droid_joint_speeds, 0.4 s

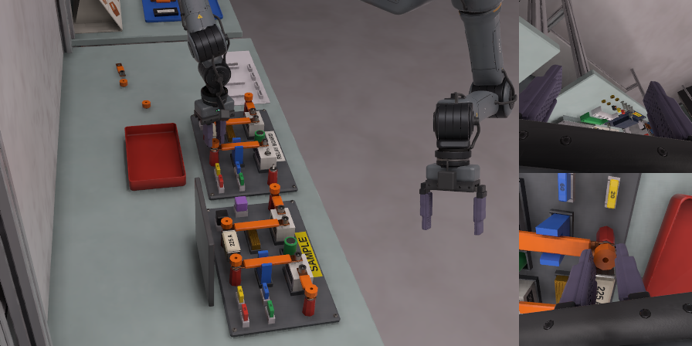R joints 81 31 -125 100 -52 -14 -100, 400 -180 98, 0 0 -100, 97 -24 0, 25. L joints -19 15 20 126 17 -89 -16, 363 505 237, 31 41 -86, -26 90 34, 94. Torso joints 629. Base. Camera 1332 897 1098, -57 -55 -61, -72 69 5

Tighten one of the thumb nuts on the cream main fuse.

[-0.13, 0.07, 0.20, -0.02, -0.13, -0.08, 0.89, 1.00, 0.00, 0.00, 0.00, 0.00, 0.00, 0.00, 0.00, 0.00, 0.000, 0.000, 0.000, 0.000]
